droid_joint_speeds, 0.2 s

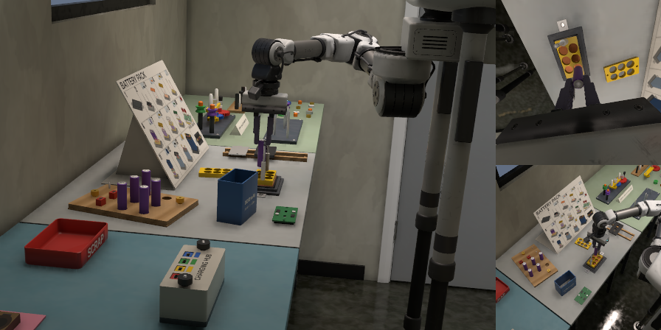R joints 80 99 -80 136 -77 89 -34, 564 -61 119, 1 1 -100, 100 0 1, 20. Torso joints 589. Base. Camera 381 1662 548, 12 -95 -28, -99 -14 4

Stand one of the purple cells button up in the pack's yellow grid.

[-0.02, -0.09, -0.26, 0.04, -0.25, -0.12, 0.03, 0.90, 0.000, 0.000, 0.000, 0.00]
